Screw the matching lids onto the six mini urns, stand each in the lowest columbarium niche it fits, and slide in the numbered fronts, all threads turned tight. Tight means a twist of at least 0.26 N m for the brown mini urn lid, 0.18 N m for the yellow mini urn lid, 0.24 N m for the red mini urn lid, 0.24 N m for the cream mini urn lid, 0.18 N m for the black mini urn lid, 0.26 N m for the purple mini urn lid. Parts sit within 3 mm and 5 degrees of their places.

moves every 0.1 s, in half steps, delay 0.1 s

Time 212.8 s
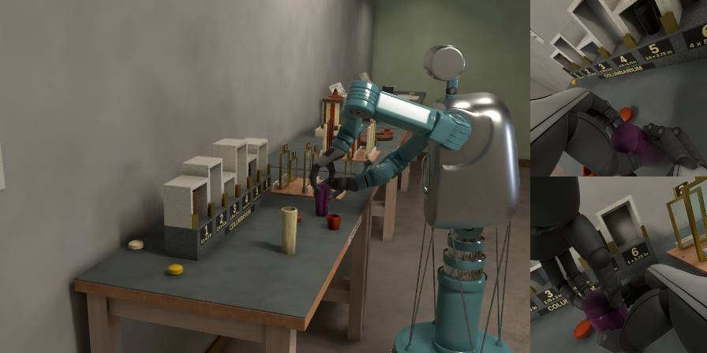C515 R556638722436537433427500569043t515518625i521576625m504575625e635628802 L555629721500600500593500537041t516483624i521426625m503428625e577547666

L504502502500596500500t499475494i499518496m501509498e512524400
L504502502502596499500t500472493i499520495m502511497e516544392
L504502502502596499500t500469491i499523494m502511497
L504502499502598499500t501466489i499525493m502513496e531538408
L504502499500596497500
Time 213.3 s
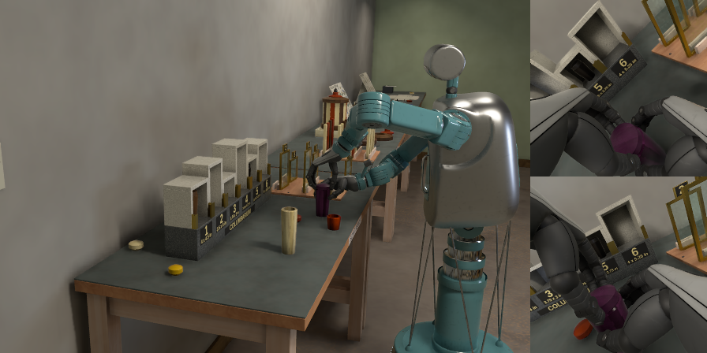C515 R557638722436537433427500569043t515517625i521575625m503574625e635628802 L555629721499600500588501452040t515482624i521426625m503427625e583555641

L504504499500586497500
L504502499502574496500t502466490
Ri499478495m501489497 L504502499502568496500
L502502499500566497500e500516493
L500502500500566497500e494550492
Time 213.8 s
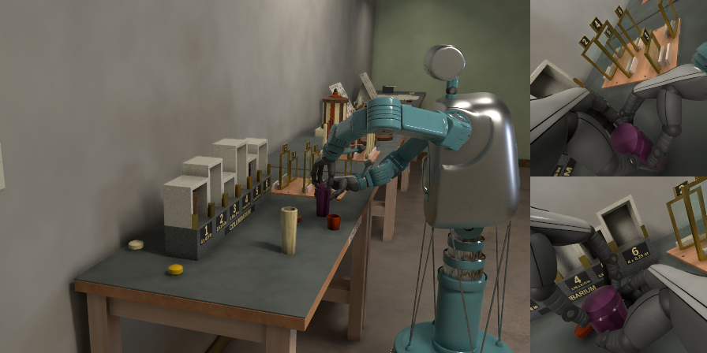C515 R557638722436537432427500569043t515516625i521574625m504574625e635628802 L556629721499600500537500407040t515482624i521426625m503427625e586556634

L500502500500568497500e489570496
L503502498499578498500
L503502498499588498500
L503502498499596498500
L503502498499596498500
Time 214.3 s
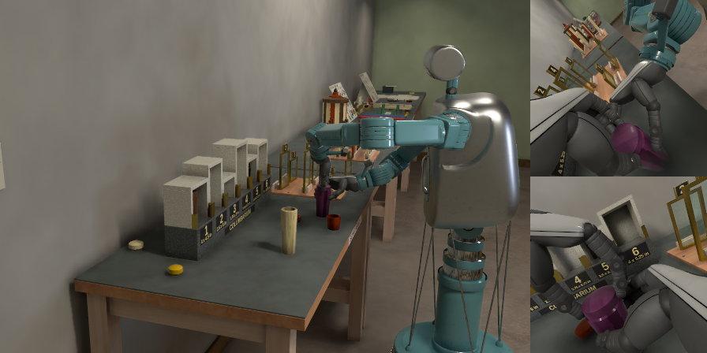C515 R557638722436537433427500569043t516516625i521574625m504573625e635628802 L556629721500600500467500406040t519482624i520426625m503428625e581569639

L503502498499582498500t496465489
L500502497499562498500e477506555
L500502497500536500500
Rt500538488m500491497 Lt493466489
hold
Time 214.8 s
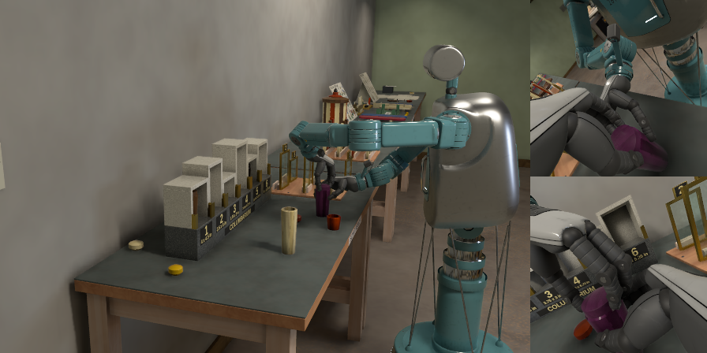C515 R556638722436537433428500569043t517516625i520574625m504573624e635628802 L556629721500600501429501429040t520482624i520428625m503427625e577571649

Lt492466489i500522493
Lt495467490i500521494
Rt499532491i501482496m501493498 Lt496484497i500510498m501507499
Rt498529493i501484497m501494499 Lt501500500i499500500m500501500
Rt498526494i500486497m501495499 L499502498497502500500t500501500i499499500m500499500
Rt499523495i500487498 Lt499501500i499498500m500498500
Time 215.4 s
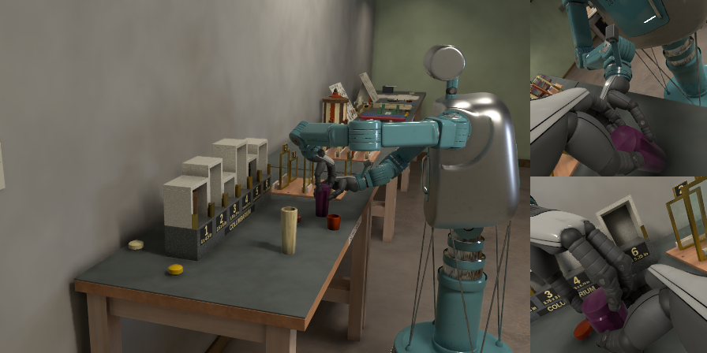C515 R556638722436537433428500569044t514516625i521575626m504575625e635628802 L556629721501600500429501430043t521484625i520426625m503426626e577571649

Rt499522496i500488498 L498494501t499502500i500498500m500498500
Rt500520496 L498482501t499503500i500497500m500497500
Ri499488498m500494499 L500464497t497508500i501491500m501491500
Rt501519497i499489498 L502446493500498500500t496507500i501489500m501491500
R500494500 L505452481500490500500t496505500i501493500m501494500
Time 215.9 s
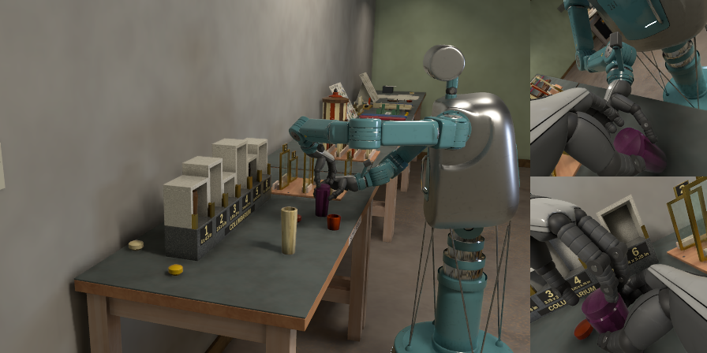C515 R556638722436537432427500569044t514517624i521576626m505576625e635628802 L556622720500600500429500429058t518490625i521417625m503417626e577569648

R501486502t501518497 L508470461500480500500t497501500i500498500e522480450
R504474512 L511488446500472500500i500501500
R512464529t502518497 L514496436500468500500
R516456548e502488549 L516502435500468500500
R520450563t503518497e506482564 L514502439500470500500
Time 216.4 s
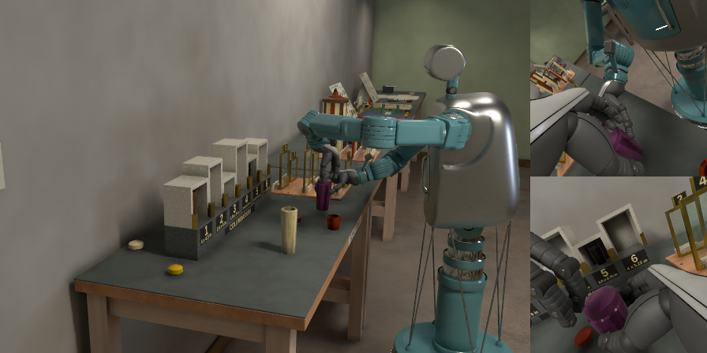C515 R558631728436538433427500569044t513517624i521576626m505576625e635626808 L559618706500600500448500414061t515492625i521415625m504415626e586567631

R524448570e511480570 L511502451497476500500
R526448573e516478571 L507502467499484498500
R524452570e517476565 L502502483500490500500
R522456561e518476557 L501500494500496500500
R515466546e516480543
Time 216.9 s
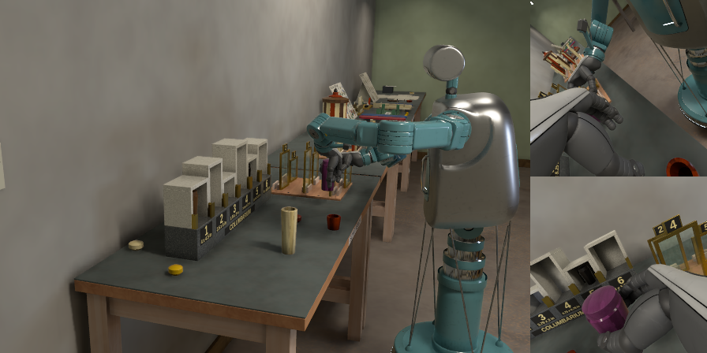C515 R564618746436537432427500569044t514516624i521576626m505576625e639620826 L561619698500600499461499408061t515492625i521415625m504415626e593568623

R509478531e511486527
R505488516e507494515
Re502498506
hold
Rt504518497i500490498
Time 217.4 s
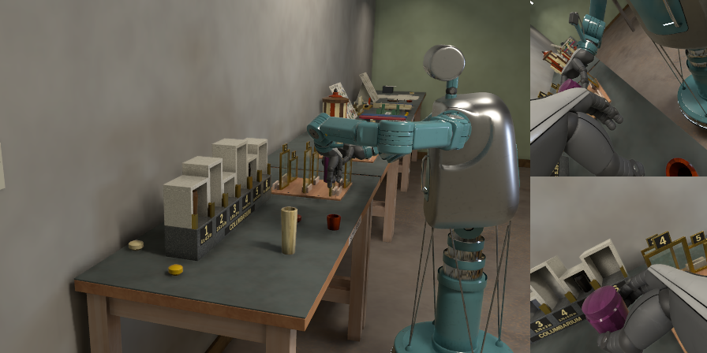C515 R566615751437537432427500568044t514516624i521576626m505576625e640618830 L561619698500600499460499408061t515492625i521415625m504415626e593568623

hold
B500501500
B500507500
B500517500
B500528500
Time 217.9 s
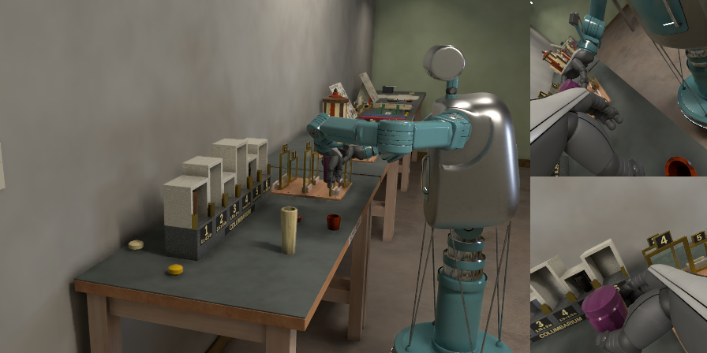C515 R565615748436537432427500569044t516516625i521576626m505575625e639618827 L560618696500600499460499408061t515492625i521415625m504415626e592568620

B500539500
B500548500
B500555500
B499560499
B499563499
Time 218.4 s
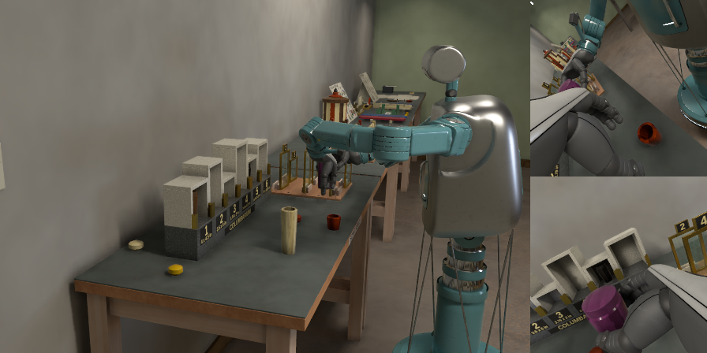C515 R557615725436537432427500569044t516516625i521576626m505575625e633618808 L553618673500600499460499408061t515492625i521415625m504415626e586568601

B500565500
B500565500
B500562500
B500557500
B500551500
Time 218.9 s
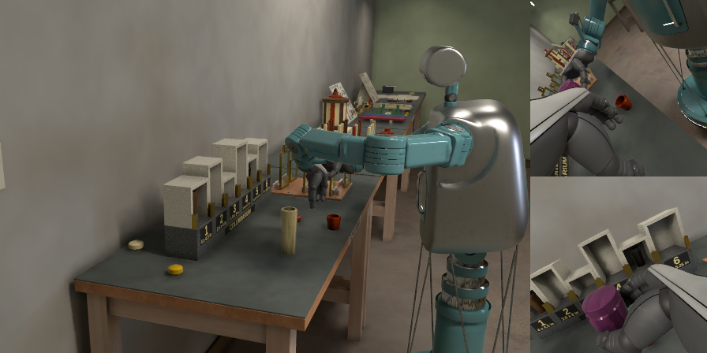C515 R545615689436537433427500569044t516516625i521576626m505575625e620618768 L541619636500600499460499408061t515492625i521415625m504415626e573568561

B499544499
B499535499
B500524500
B500513500
hold
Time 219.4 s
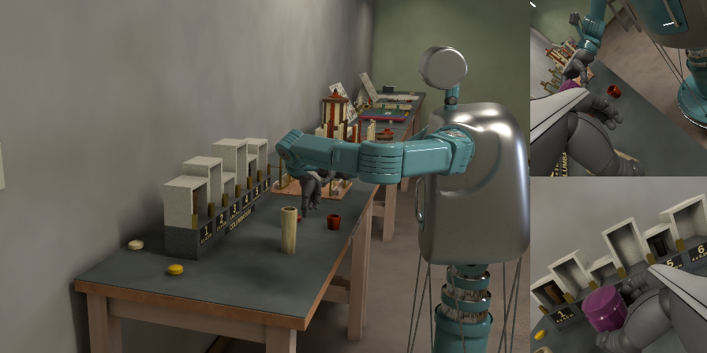C515 R540615672436538433427500569044t516516625i521576626m505575625e615618752 L535619620500600499460500408061t515492625i521415625m504415626e567568545

hold
hold
hold
L499500498
hold
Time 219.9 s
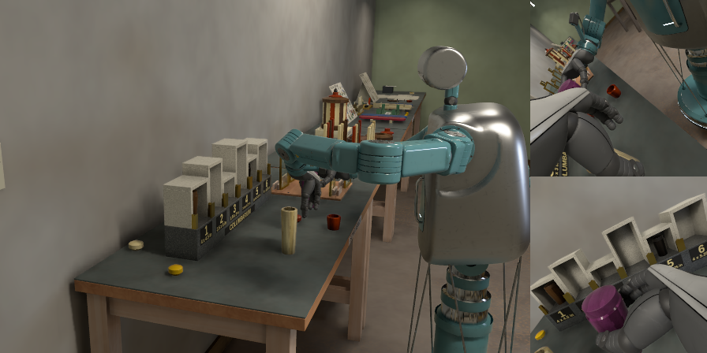C515 R540615673436537433427500569044t516516625i521576626m505575625e615618752 L536619621500600499460499408061t515492625i521415625m504415626e567568545

hold
Rt501518497m500494498
hold
hold
R497500512500504500500
R495498529500512500500
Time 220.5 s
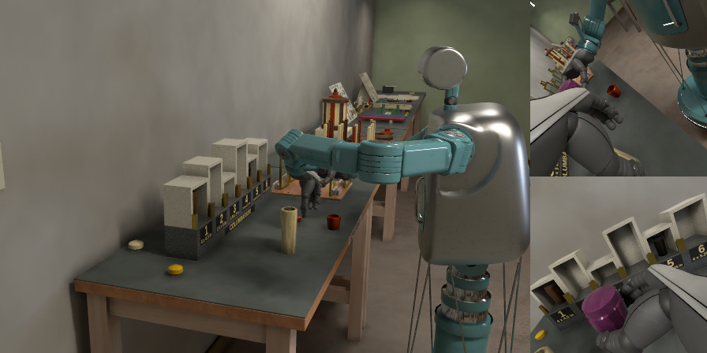C515 R540615673436537433428500569044t515516625i521576626m505575625e615618752 L536618621500600499460499408061t515492625i521415625m504415626e567568545

R490498553500522500500
R486496574500530500500e511498514
R481496587500534500500e511494517
R481494593501538502500e509494516
R482498595502538499500e509496511
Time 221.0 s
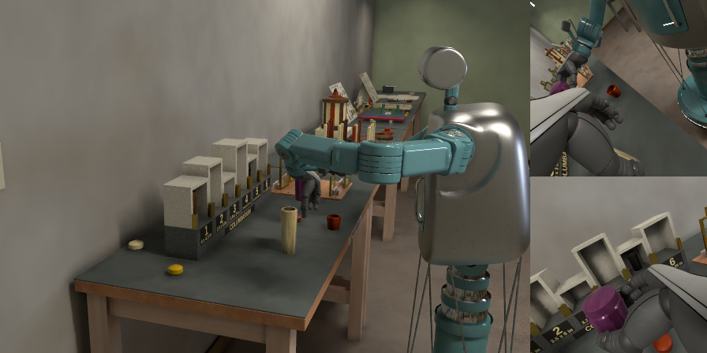C515 R535614694420537453449500586044t515516625i521576626m505575625e618618756 L536618621500600499460499408061t515492625i521415625m504415626e567568545

R480496596502538499500e504496509
R479496594500538500500e503494508
R479496594501540502500e498492504
R479494594501540502500e495492504
R478496593500538500500e493492500
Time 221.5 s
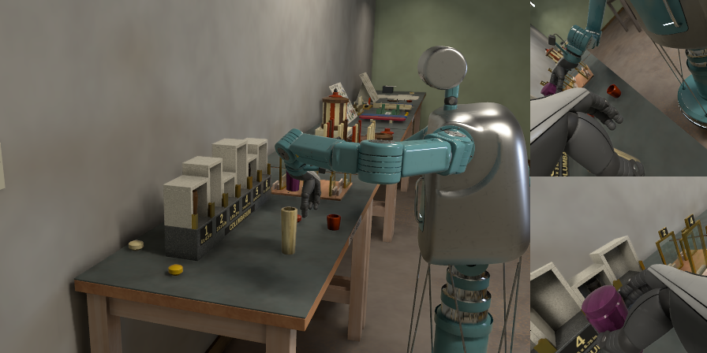C515 R529613720409538484482499598044t515516625i521576626m505575625e619616758 L536618621500600499460499408061t515492625i521415625m504415626e567568545

R476496594500538500500e492494496
R476496594502538499500e492508486
R478496593502538499500
R478496593500538500500e484506479
R471494587501536502500e478502474
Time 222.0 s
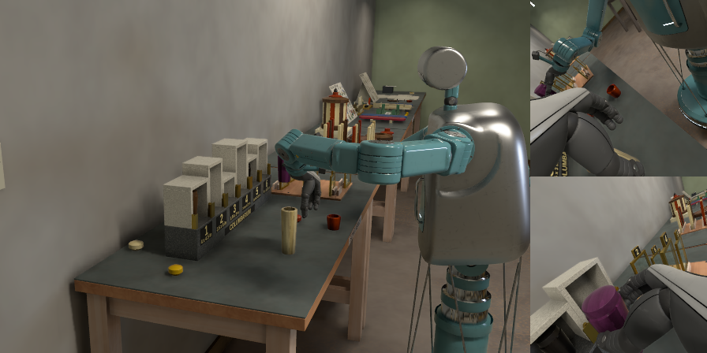C515 R522612746409538515516499599044t515516625i521576626m505575625e616616755 L536618621500600499460499408061t515492625i521415625m504415626e567568545

R467500578500532500500
R465502552500520500500
R468502527
R482502509
hold
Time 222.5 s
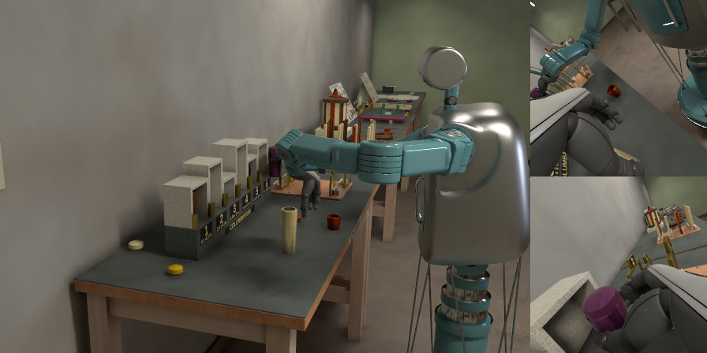C515 R514613759412538529531499595044t515516625i521576626m505575625e611615750 L536618621500600499460499408061t515492625i521415625m504415626e567568545

hold
R493500500
R482502503
R472502506498500501500
R468504507497500500500
R469504506
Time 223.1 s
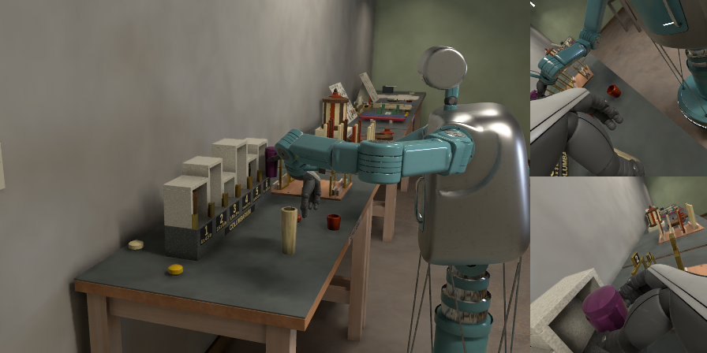C515 R510613760412538529531500595044t515516625i521576626m505575625e608613748 L536618621500600499460499408061t515492625i521415625m504415626e567568545

R475504507
R485504504
R494508502
hold
hold
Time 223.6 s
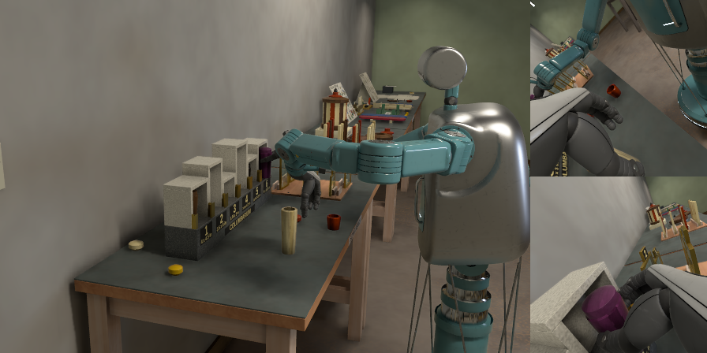C515 R505615761412539529531500595044t515516625i521576626m505575625e606612746 L536618621500600499460499408061t515492625i521415625m504415626e567568545

hold
R502500499500498500500t501509499i500495499m500497499
Rt500501500i500499500m500499500
R501500502t500499500i500501500m500501500
Rt500499500i500502500m500502500
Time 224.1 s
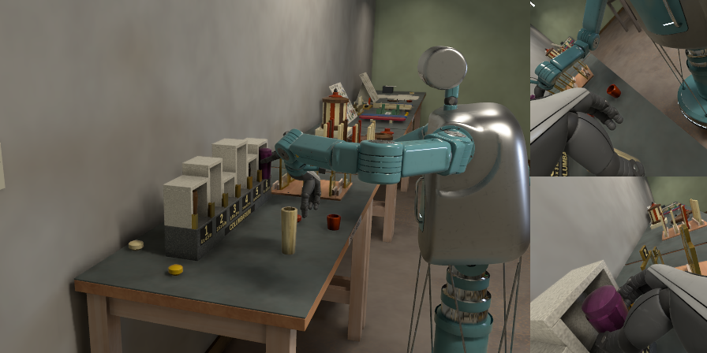C515 R506615761412538528530500595046t515515625i521577626m505576625e606613746 L536618621500600499460499408061t515492625i521415625m504415626e567568545

Rt500498500i500502500m500503500
R502500499t500498500i500503500m500503500
R508500497t500494500i500507500m500507500
R518500494500502500500i500506500e510502510
R534500489t500497500e518508517
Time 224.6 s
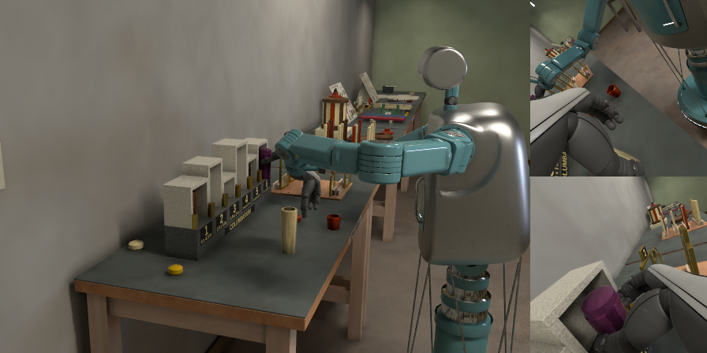C515 R507615760412538528531500595059t515510625i521584626m504583625e607613747 L536618621500600499460499408061t515492625i521415625m504415626e567568545

R545502486
R536508488
R518512494
R506510498
hold
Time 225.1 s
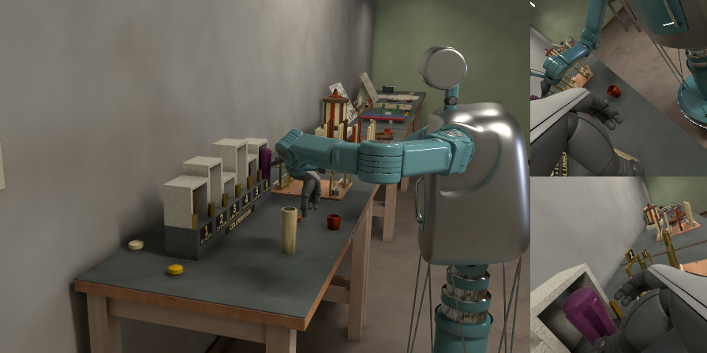C515 R515617758412538529531500595061t515509625i521585626m504585625e611616750 L536618621500600499460499408061t515492625i521415625m504415626e567568545

R500500500
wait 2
R498510501t500505500i500495500m500495500
R497518502t500511500i500489500m500489500
R497524502t500512500i500489500m500488500
R495526504t500511500i500488500m500488500
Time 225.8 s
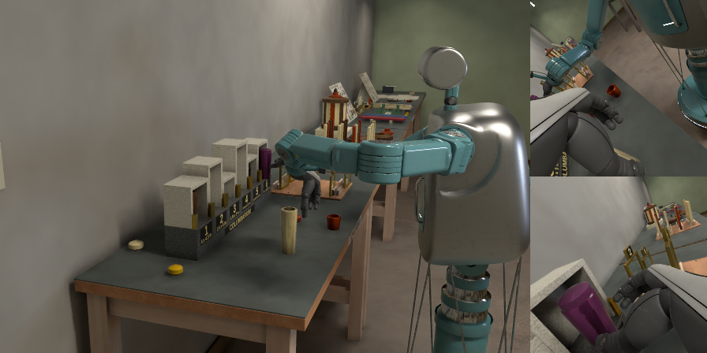C515 R514620758412538529531500595043t515518625i521576626m504575625e612617749 L536618621500600499460499408061t515492625i521415625m504415626e567568545

R494528502501500502500t500510500i500487500m500488500
R494526502t500510500i500494500m500490500
R497524502t500504500i500493500m500495500
R495520504t500505500m500497500
R492514503498500501500t500504499i500495499
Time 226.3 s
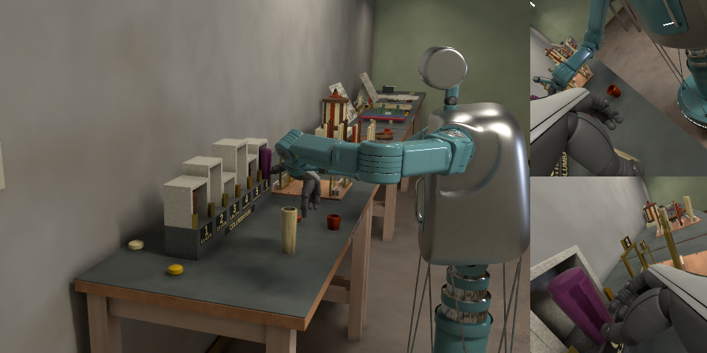C515 R513626759412538529531500595019t515529625i521563626m505563625e613619748 L536618621500600499460499408061t515492625i521415625m504415626e567568545

R488506504t500502499i500499499
R482500506t500501500e489488499
R476498508i500501500
R473498511
R474500509t500505499i500497500m500499500
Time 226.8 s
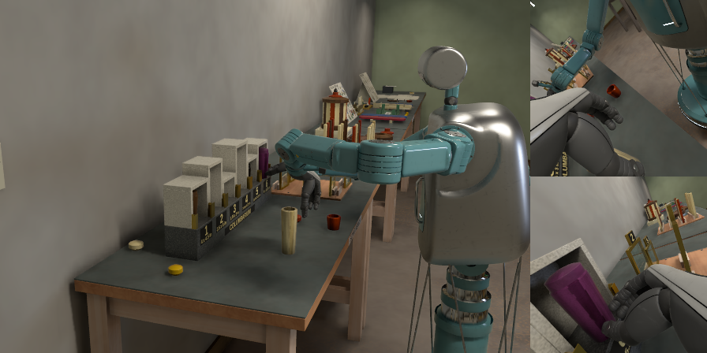C515 R508627761412537529531500595016t515531625i521562625m505562625e609617746 L536618621500600499460499408061t515492625i521415625m504415626e567568545

R480500507t500504499m500498500
R486500505
R492500503t500502499m500500499
Ri500500499
Rt500499500i500501500m500501500
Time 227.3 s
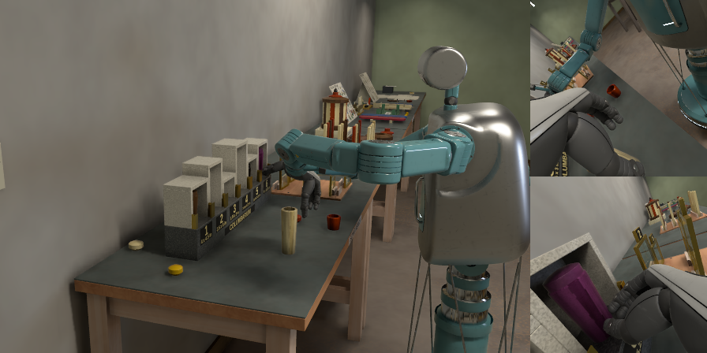C515 R504627762412537529531501595009t515536623i521559624m505561624e607616744 L536618621500600499460499408061t515492625i521415625m504415626e567568545

R500500500
Rt500496501i500503501m500501501
R497500500t500497501
R494500502
R490500503
R488500504
R490500503
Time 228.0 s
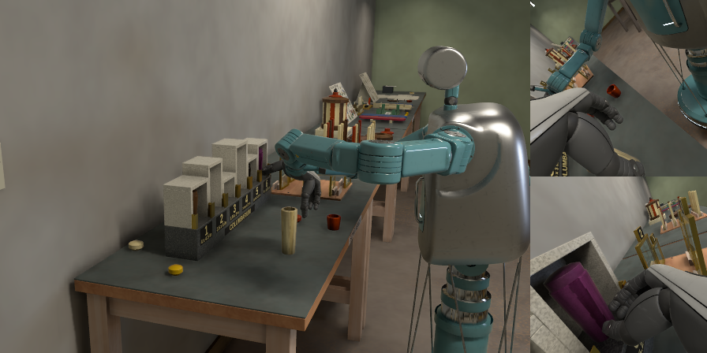C515 R503627762412537529531500595015t515532624i521562625m505562625e606615743 L536618621500600499460499408061t515492625i521415625m504415626e567568545

hold
hold
hold
R502500499 L503502508500496500500t500502500i500498500m500498500
R504500499 L508506514499488498500
R507498500 L518510527498478497500
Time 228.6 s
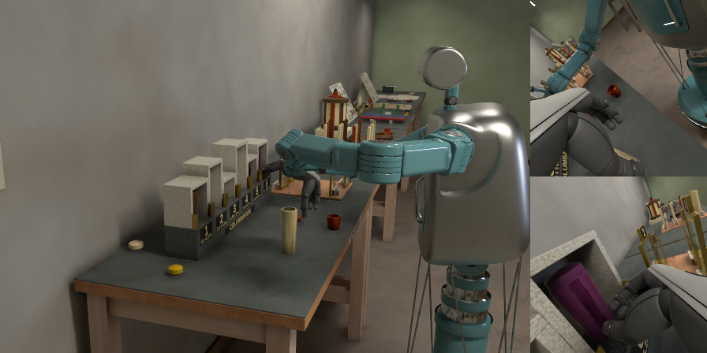C515 R502627762412537529531501595015t515532624i521562625m505562625e606615743 L536619622500600499462499407063t515492625i521414625m504414626e567568545

R510498497 L521514537498470494500
R515498493 L524516545500466493500
R518498494 L525518546501464492500
R522496493 L524518545504462492500
R526496491 L522518541506462491500
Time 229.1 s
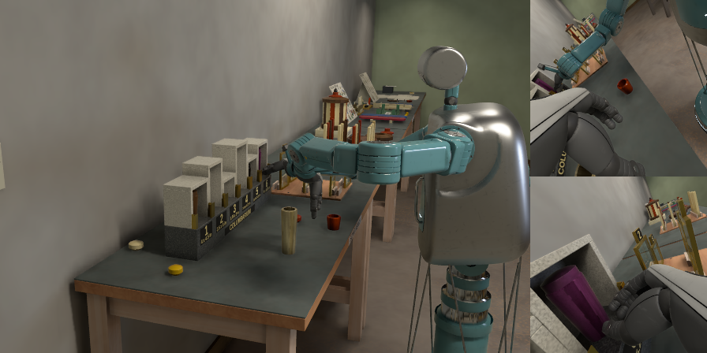C515 R505626762412537529531500595015t515532624i521562625m505562625e608616744 L541622631506600499486499401065t515493625i521413625m504413626e567568546

R530496490e518506517 L520518540509464488500e498500501
R530494490 L519520538512466486500e498500501
R533494490 L517518535515466486500
R536494490 L516518533515466486500
R536494490 L514518532516468485500
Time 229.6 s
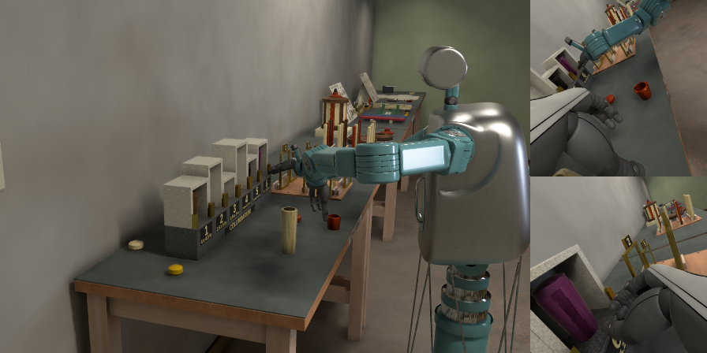C515 R514625759412537529531501595015t515532624i521562625m505562625e614619749 L547628643516598512523508403065t515493625i521413625m504413626e566569546

R536494490 L516518531516468485500
R537494492e527522502 L512518529516468485500
R536494495e527524499 L513518527518470484500
R536494495e528524497 L513518527519470483500
R535494493e526524495 L512518526518470481500
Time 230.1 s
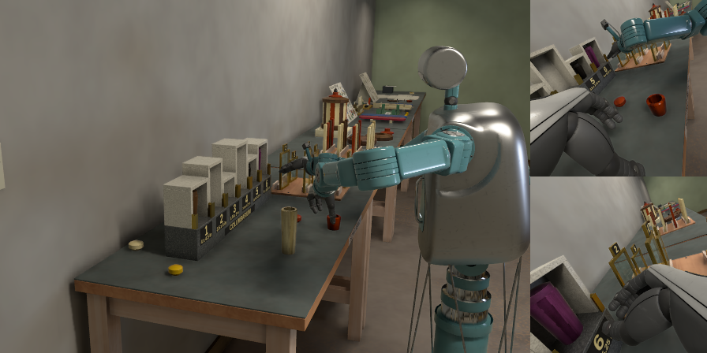C515 R523623757412537528531501595015t515532624i521562625m505562625e619623750 L550632651522593530548517414065t515493625i521413625m504413626e566572547

R535494493e526520498 L509516526518470481500
R536494495e526520498 L509518526519470483500
R536494495e528522494 L511518524519472483500
R536494495e528520494 L510518523521472481500
R535494493e527520492 L509516521521472481500
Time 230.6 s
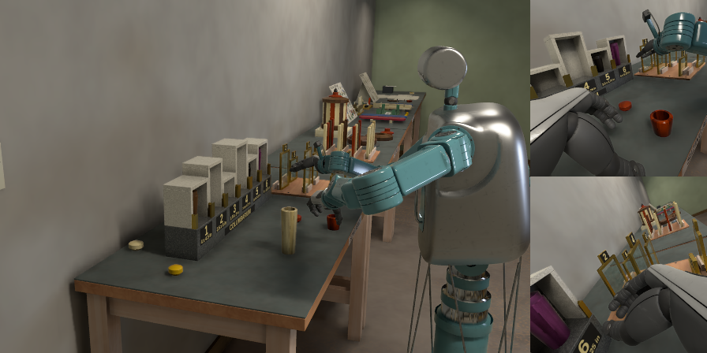C515 R534622755412537528531501595015t515532624i521562625m505562625e628630749 L554636659526580554573520435065t515493625i521413625m504413626e568589547

R536494495e527522489 L510518523521472481500
R536494495e525518493 L511518521521472481500
R534494494e523510500 L511518521520472480500
R531494494e522508499 L511518521521474479500
R528496497e521512494 L511518521523474480500
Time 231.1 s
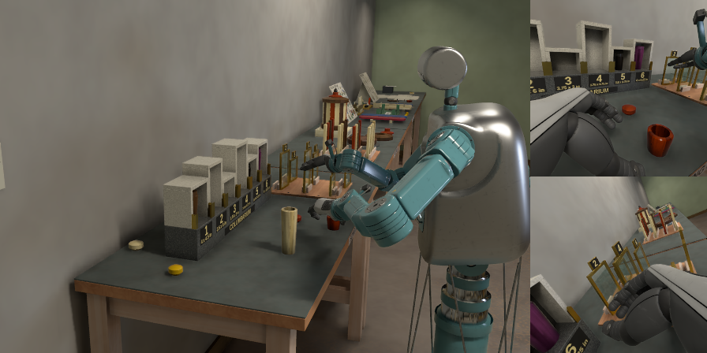C515 R543620754412537528531501595015t515532624i521562625m505562625e634634748 L556640666523563574590516459065t515493625i521413625m504413626e576607548

R525496496e518514491 L513518520523474480500
R520496497e517512489 L513518520521474481500
R516496498e513510487 L513518520521476481500
R513498497e510512487 L512516519519478483500
R509500498e509512486 L508512514515484486500
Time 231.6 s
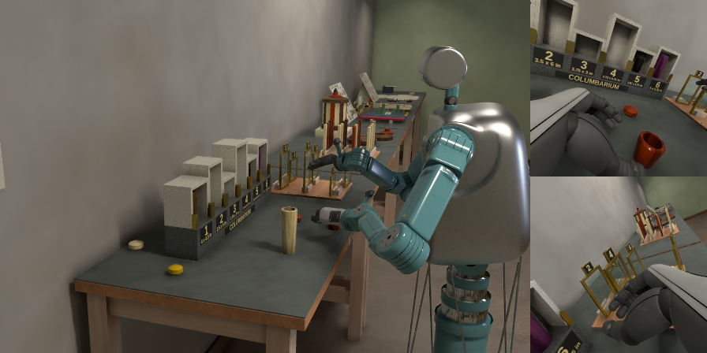C515 R549619753412537529531501595015t515532624i521562625m505562625e639637745 L559644672514543589598505483065t515493625i521413625m504413626e589625554

R504500499e506510485 L506508508508490491500
hold
L501502502502498499500
hold
hold
